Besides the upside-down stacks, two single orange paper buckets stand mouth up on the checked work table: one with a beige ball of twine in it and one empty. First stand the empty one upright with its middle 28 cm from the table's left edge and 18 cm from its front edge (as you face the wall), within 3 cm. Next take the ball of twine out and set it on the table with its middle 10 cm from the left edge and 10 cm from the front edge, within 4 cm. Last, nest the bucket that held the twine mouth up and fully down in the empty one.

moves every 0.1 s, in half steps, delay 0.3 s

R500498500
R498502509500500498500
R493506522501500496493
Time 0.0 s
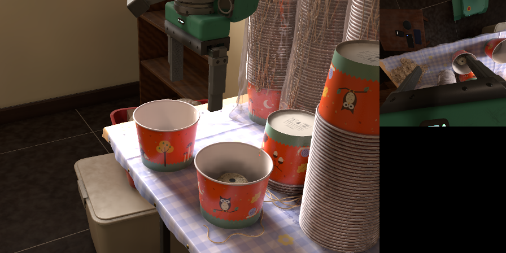C529 R501578424500600500452500588110e445501443

R486514546500500492500
R482520567501500487494
R478526587500500484500
R476532593500502482495
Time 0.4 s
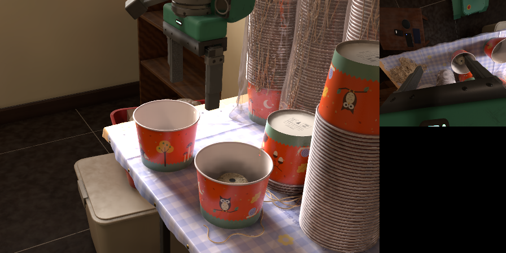C529 R501579427502600500452501588103e444501444

R475532600500502480500
R475532600502500481494
R475530600502500481500
R475532600502500481494
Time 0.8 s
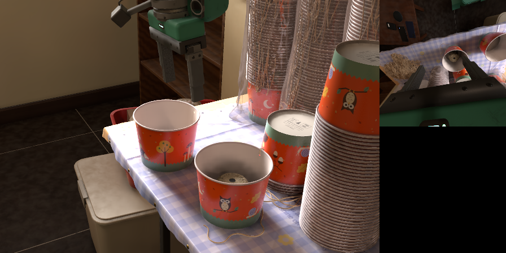C529 R497585443512599499452506588092e434497453

R475532600502500479500
R475534600502500481495
R475532600502502481500
R477534599502502481494
